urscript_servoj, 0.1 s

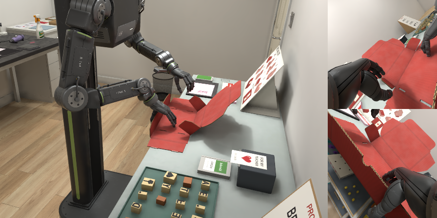R joints -8 26 -51 117 -16 -62 44, 311 -48 814, 1 1 -100, 96 29 2, 81, tips 13 -6 103, 18 89 104, 3 90 105, -11 90 102, -23 87 86. L joints -27 42 -19 127 6 -23 21, 362 157 900, 38 -21 -90, -79 43 -43, 40, tips 13 -13 104, 18 -65 105, 4 -65 105, -11 -66 102, -23 -67 92. Torso joints 835. Base. Camera 589 -1135 1430, -22 87 -44, 96 27 5
servoj([-0.1406, 0.4596, -0.8833, 2.0441, -0.2706, -1.0874, 0.7752]) # right
rq_move(0) # right
set_thumb([0.013, -0.006, 0.103]) # right
set_index([0.018, 0.089, 0.104]) # right
set_middle([0.003, 0.090, 0.105]) # right
set_ring([-0.011, 0.090, 0.102]) # right
set_little([-0.023, 0.087, 0.086]) # right
servoj([-0.4740, 0.7252, -0.3308, 2.2121, 0.1027, -0.4002, 0.3666]) # left
rq_move(129) # left
set_thumb([0.013, -0.013, 0.104]) # left
set_index([0.018, -0.065, 0.105]) # left
set_middle([0.004, -0.065, 0.105]) # left
set_ring([-0.011, -0.066, 0.102]) # left
set_little([-0.023, -0.067, 0.092]) # left
set_torso([0.835])
set_base([0.000, 0.000, 0.0000])

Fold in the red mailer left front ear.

servoj([-0.1374, 0.4566, -0.8835, 2.0293, -0.2603, -1.0895, 0.7735]) # right
rq_move(3) # right
set_middle([0.003, 0.084, 0.106]) # right
set_little([-0.024, 0.088, 0.085]) # right
servoj([-0.7374, 0.7405, -0.2155, 2.1943, 0.0382, -0.0136, 0.3325]) # left
rq_move(128) # left
set_base([0.000, 0.000, 0.0001])
